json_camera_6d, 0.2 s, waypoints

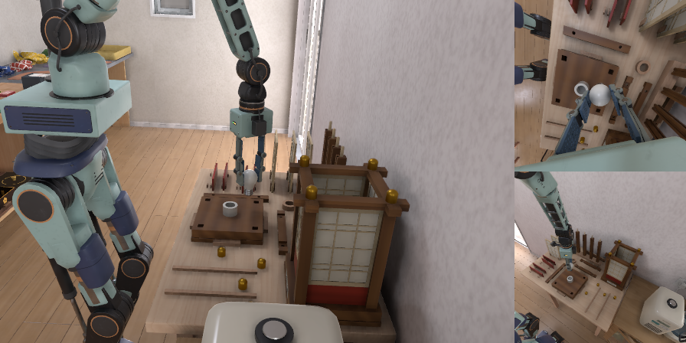R -21 10 1096, -4 91 41, 86 -18 47, 42. Base. Camera 601, 4 -91 -41
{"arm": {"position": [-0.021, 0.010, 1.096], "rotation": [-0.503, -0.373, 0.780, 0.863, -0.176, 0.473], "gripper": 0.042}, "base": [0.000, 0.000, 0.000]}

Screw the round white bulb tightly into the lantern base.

{"arm": {"position": [-0.060, 0.020, 1.075], "rotation": [-0.658, -0.340, 0.672, 0.751, -0.241, 0.614], "gripper": 0.036}, "base": [0.000, 0.000, 0.000]}
